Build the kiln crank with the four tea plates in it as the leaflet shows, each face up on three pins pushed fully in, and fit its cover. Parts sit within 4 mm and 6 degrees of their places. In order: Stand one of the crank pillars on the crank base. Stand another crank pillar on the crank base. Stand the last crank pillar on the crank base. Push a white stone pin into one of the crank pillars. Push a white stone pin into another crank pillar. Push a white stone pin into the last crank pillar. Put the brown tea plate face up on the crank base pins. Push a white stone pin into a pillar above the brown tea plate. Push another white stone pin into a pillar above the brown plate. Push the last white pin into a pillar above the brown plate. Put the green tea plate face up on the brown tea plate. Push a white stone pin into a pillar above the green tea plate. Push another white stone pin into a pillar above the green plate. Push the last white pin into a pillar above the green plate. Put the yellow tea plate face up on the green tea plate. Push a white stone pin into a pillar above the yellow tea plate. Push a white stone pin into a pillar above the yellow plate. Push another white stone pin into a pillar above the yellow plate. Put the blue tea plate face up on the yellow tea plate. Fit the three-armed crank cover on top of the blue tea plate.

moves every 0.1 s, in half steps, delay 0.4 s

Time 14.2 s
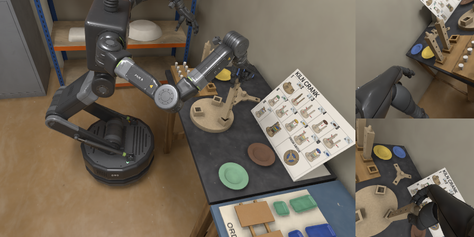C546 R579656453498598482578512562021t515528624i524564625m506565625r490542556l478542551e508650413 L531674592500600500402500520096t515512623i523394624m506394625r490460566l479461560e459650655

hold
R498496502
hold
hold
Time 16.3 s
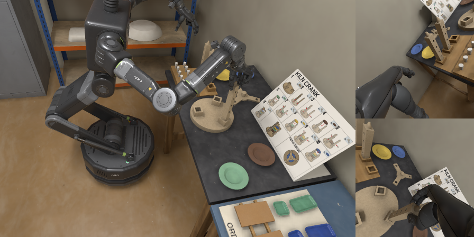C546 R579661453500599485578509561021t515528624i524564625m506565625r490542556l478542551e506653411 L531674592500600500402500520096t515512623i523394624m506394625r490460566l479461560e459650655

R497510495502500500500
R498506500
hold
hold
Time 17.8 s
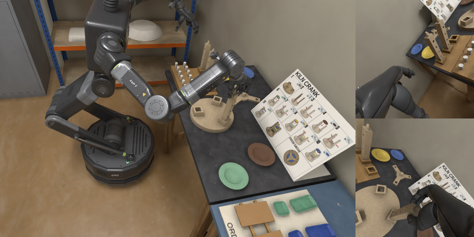C546 R579665447501600497579501562026t515525624i524567625m506567625r490542556l478542551e501657407 L531674592500600500402500520096t515512623i523394624m506394625r490460566l479461560e459650655

R480468610502516500500r500500502e533484539
R476482624500518500500r500500502l500499504
R475490630500518500500r500500502l500500502
R475498632502518500500r500500502
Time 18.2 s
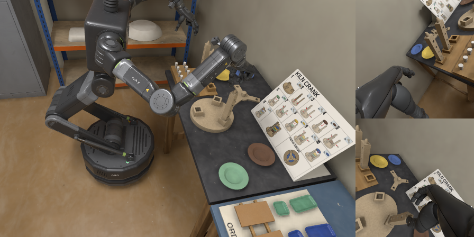C546 R577652453501600497581501559038t515520624i524573625m506573625r490540561l478540555e506651411 L531674592500600500402500520096t515512623i523394624m506394625r490460566l479461560e459650655

R475504632504520501500r500500502
R475510630502520500500
R476516628502518500500
R476524624502518498500
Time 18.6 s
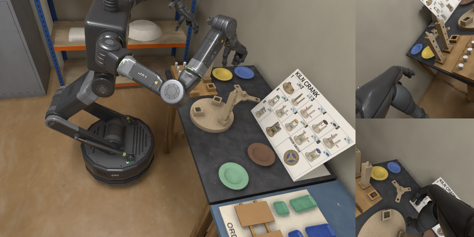C546 R573648479500600497588501548038t515520624i523573625m506573625r490540564l479539559e514648422 L531674592500600500402500520096t515512623i523394624m506394625r490460566l479461560e459649655

R477530616502516498500
R480534594502514500500e512502572
R486540567502510500500e506498543
R493544537e502500514
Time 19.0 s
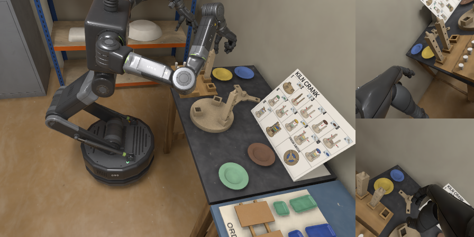C546 R568650509500600499594501535038t515520624i523573625m506573625r490540566l479539560e523647441 L531674592500600500402500520096t515512623i523394624m506394625r490460566l479461560e459649655

R496546514500502500500e500512500
R496540501e498518498
R496536499e497522493
R498524498
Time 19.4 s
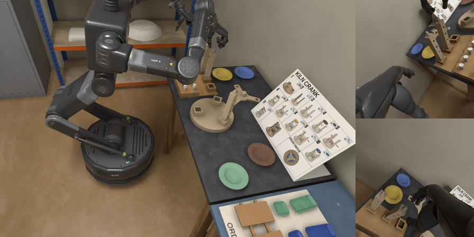C546 R565658530500600499597500525038t515520624i523573625m506573625r490540566l479539560e526648456 L531674592500600500402500520096t515512623i523394624m506394625r490460566l479461560e459649655

R498514498
hold
hold
hold
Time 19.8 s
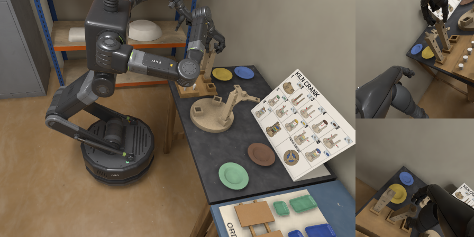C546 R564668532500600499597500524038t515520624i523573625m506573625r490540566l479539560e525651455 L531674592500600500402500520096t515512623i523394624m506394625r490460566l479461560e459649655

hold
R499498496
hold
R499498496
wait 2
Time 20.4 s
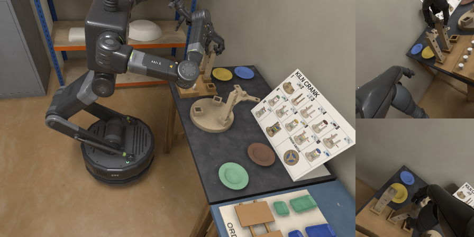C546 R564670532500600499597500524038t515520624i523573625m506573625r490540566l479539560e525652455 L531674592500600500402500520096t515512623i523394624m506394625r490460566l479461560e459649655

hold
R498502498t500505500i500495500m500495500
R498504498502500498500
Rt500505500i500495500m500495500
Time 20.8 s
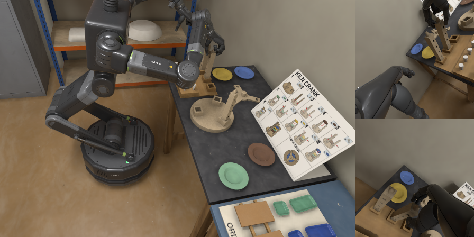C546 R564670532500600499597500524038t515520624i523573625m506573625r490540566l479539560e525652455 L531674592500600500402500520096t515512623i523394624m506394625r490460566l479461560e459649655

Rt500504500i500495500m500495500
R500498498t500504500i500495500m500495500
Rt500504500i500495500m500495500
R498498498t500501500i500499500m500499500
Rt500507498i500497499m500498499r500500499l500500499
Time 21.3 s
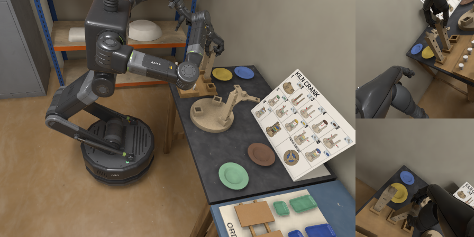C546 R564671532500600500597500524029t515525624i523569625m506568625r490540566l479539560e525653454 L531674592500600500402500520096t515512623i523394624m506394625r490460566l479461560e459649655

Rt501514496i499494498m500495498r500500497l500500497
Rt501518495i499492498m500492497l501500497
Rt501516496r500500497
R498496498t501517495i499491497m499491496r500500497l501501498
R498490498t501516495l500500498
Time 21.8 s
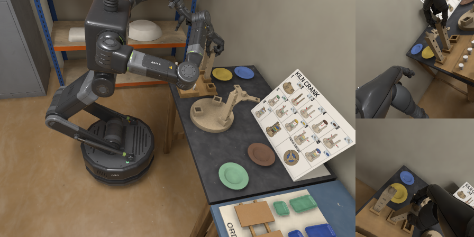C546 R565671532500600500597499524023t515527624i524565626m506565625r490540565l479539559e525653454 L531674592500600500402500520096t515512623i523394624m506394625r490460566l479461560e459649655

R498480498m499491497r500500497l500500498
R496462497r500500497l500500498
R495448493
R491442477502502500500r500501498l500501498
R486446454502502498500
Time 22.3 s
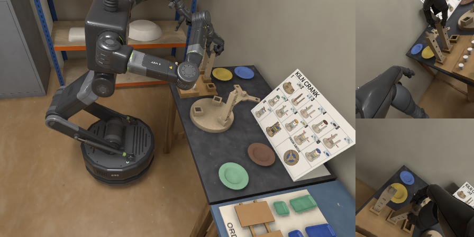C546 R565670532500600500597500524021t515528624i524564625m506564625r490540561l479540555e525653454 L531674592500600500402500520096t515512623i523394624m506394625r490460566l479461560e459649655

R477460420505502497500e488490432
R471472393505502497500r499501499l500501499e475486393
R466482374507504497500e459492375
R462488367507504497500e445506373
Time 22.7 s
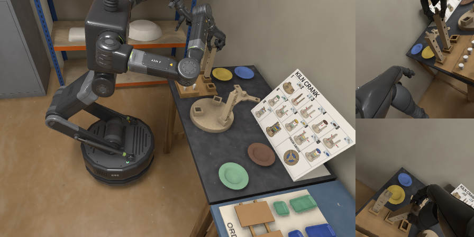C546 R564661530500600501597499524021t515528624i524564625m506564625r491540558l479540553e526648454 L531674592500600500402500520096t515512623i523394624m506394625r490460566l479461560e459649655

R461490365507504497500r500502499
R462488367507504497500
R462488367507504497500
R462490367507502497500
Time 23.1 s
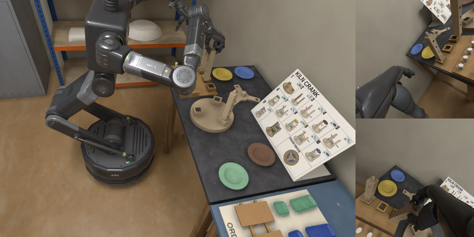C546 R558655509504600504598495521021t515528624i524564625m506564625r490541557l478541552e520646433 L531674592500600500402500520096t515512623i523394624m506394625r490460566l479461560e459649655

R464494374507502497500
R467498390505504497500
R475506418504504499500
R485512447502500498500
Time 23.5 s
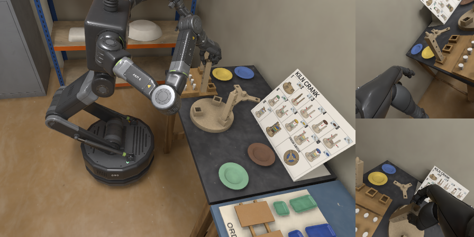C546 R550653480507599510598491518021t515528624i524564625m506564625r490543556l478542551e503649407 L531674592500600500402500520096t515512623i523394624m506394625r490460566l479461560e459649655

R494514475
R499512494
R500506500
R500500500500502500500
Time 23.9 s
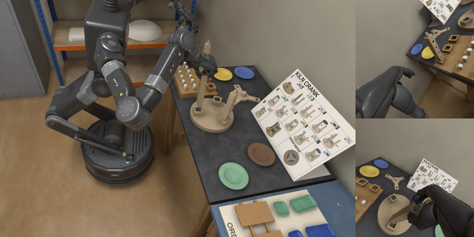C546 R544653457510599514598488515021t515528624i524564625m506564625r490543556l478542551e477648390 L531674592500600500402500520096t515512623i523394624m506394625r490460566l479461560e459649655

hold
hold
hold
hold
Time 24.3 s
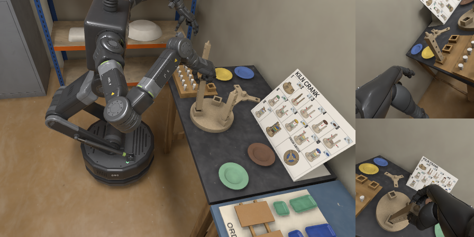C546 R543656453510599514598488516021t515528624i524564625m506564625r490543556l478542551e470647387 L531674592500600500402500520096t515512623i523394624m506394625r490460566l479461560e459649655

hold
R500498502
hold
hold
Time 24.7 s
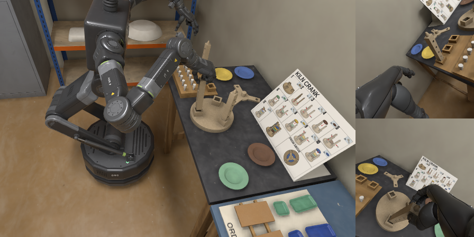C546 R543656453510598514598488515021t515528624i524564625m506564625r490543556l478542551e471647387 L531674592500600500402500520096t515512623i523394624m506394625r490460566l479461560e459649655

hold
R500498502506498499500
R500500502508496497500
R498502498507498497500
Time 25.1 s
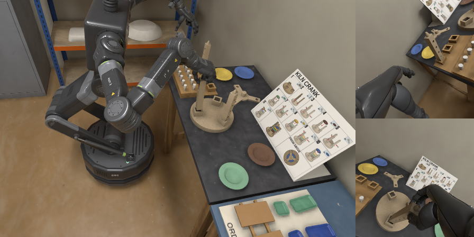C546 R543657454510599514598488515021t515528624i524564625m506564625r490543556l478542551e471647387 L531674592500600500402500520096t515512623i523394624m506394625r490460566l479461560e459649655

R496504497
R496506497
R497506495
R495504493
